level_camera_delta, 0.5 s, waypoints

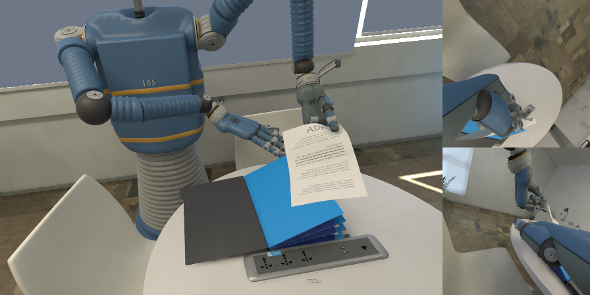R 112 618 967, 31 95 1, 80 -26 -54, 46, tips 92 165 119, 47 229 154, 8 245 163, -31 232 156. L 353 429 787, -3 4 -100, -17 -98 -3, 0, tips 26 -62 199, 42 -80 200, 11 -83 201, -19 -68 90. Camera 1388, -3 51 86, 100 7 0

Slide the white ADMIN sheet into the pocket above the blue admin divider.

R500500500500500500499t500500500i500500500r498501498 L544547513500504504500t502488496i499505497m499507497r500500500
